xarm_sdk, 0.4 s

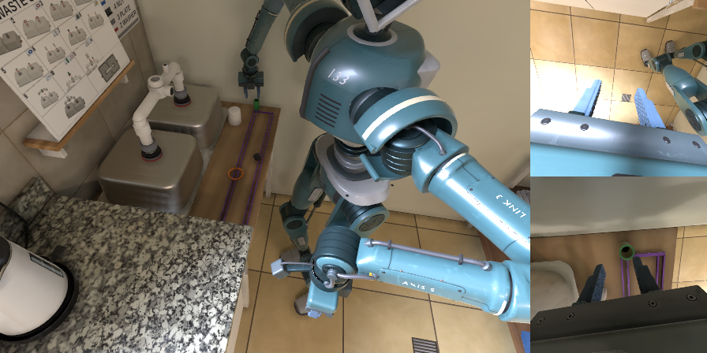R 136 -618 94, -9 -16 -98, -96 28 4, 44. L 246 376 300, 0 -1 -100, -52 -85 0, 53. Base. Camera 416 544 927, -19 -62 -77, -96 27 2
right.set_servo_cartesian([135.6, -618.3, 93.7, 177.4, -10.2, -105.9])
right.set_gripper_position(342)
left.set_servo_cartesian([246.0, 376.2, 300.5, 179.8, -0.2, -31.3])
left.set_gripper_position(412)
base.move(0.0, 0.0, 0.0)

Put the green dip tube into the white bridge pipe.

right.set_servo_cartesian([123.4, -622.8, 89.8, 178.8, -10.9, -107.4])
left.set_servo_cartesian([246.2, 376.3, 300.3, 179.8, -0.2, -31.3])
base.move(0.0, -0.1, 0.0)
